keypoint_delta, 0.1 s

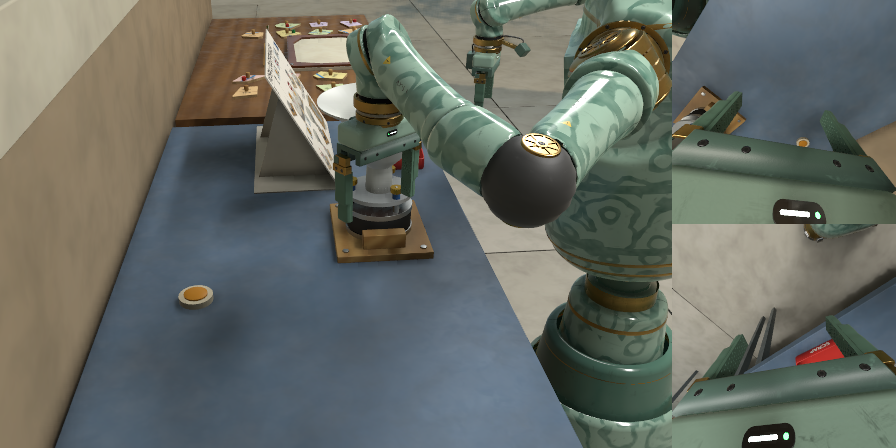R 344 551 1634, 0 100 0, -36 0 -93, 110. L 52 444 893, -1 100 0, -76 -1 -65, 110. Base. Camera 688, -1 47 88, 100 1 0

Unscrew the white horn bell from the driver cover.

R500500500 L500465508472501559529500444 B500500500
